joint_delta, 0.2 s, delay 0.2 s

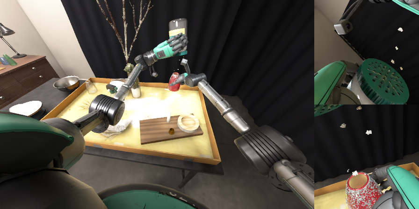R joints 61 -2 -52 48 33 -37 74, 685 126 215, 18 73 -66, 97 -25 -1, 68, tips 15 6 124, 21 87 125, 4 91 125, -13 88 122, -28 84 109. L joints 55 13 -8 48 -52 64 1, 706 138 439, 85 -38 36, 49 83 -27, 82, tips 15 2 124, 21 -94 125, 4 -95 125, -13 -95 121, -28 -90 109. Torso joints 434. Base. Head 20 44. Camera 80 28 592, 67 25 -70, 34 -94 0

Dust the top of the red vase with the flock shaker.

R498503500508497497503485t501524498i499487500m501491499r500496500 L465512514581479480548485t500459496i499523500m500511500r500506500l500500500 B500500500
